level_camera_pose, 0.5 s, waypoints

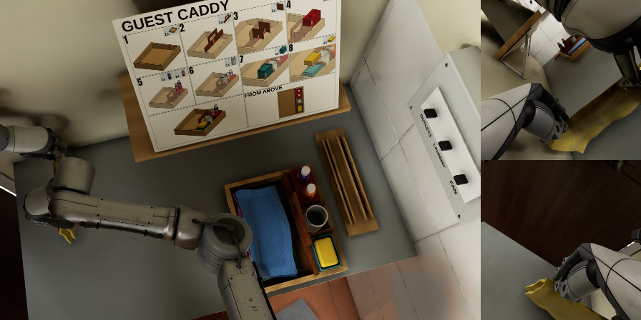R -454 1090 241, -4 100 0, -98 -4 -19, 0, tips 18 46 133, 25 60 136, 7 59 135, -11 54 131. L -485 1090 403, 1 100 8, -97 3 -22, 0, tips 18 -46 132, 26 -61 135, 6 -63 136, -11 -57 132. Base. Camera 2083, 1 94 34, 100 -1 0
R387772310496600500402496481000t500500500i500500500m500500500r500500500 L379773351501600508403503478000t500500500i500500500m500500500r500500500 B500500500

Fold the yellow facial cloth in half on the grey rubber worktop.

R387770310496600499402496481000t503525488i496483493m500492496r500501500 L379770351501600508403503478000t502477489i497516493m500510495
